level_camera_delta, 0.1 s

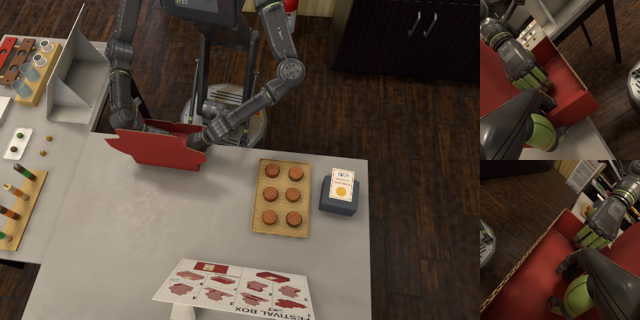R -338 1213 651, 1 100 -1, 99 -1 -13, 41, tips 15 19 124, 21 75 125, 3 75 125, -12 76 122, -27 78 109. L -193 1205 629, 6 100 -2, 99 -6 -16, 3, tips 16 -38 122, 21 -56 124, 5 -57 123, -12 -59 120, -27 -58 109. Base. Camera 2011, -3 90 43, 100 4 0

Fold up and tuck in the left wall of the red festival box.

R497516504502500501512t501492501i500506501m501501500r500500500l500500500 L500513501501500499497t504471485i499515493m500507498r500500501l499499501 B500500500
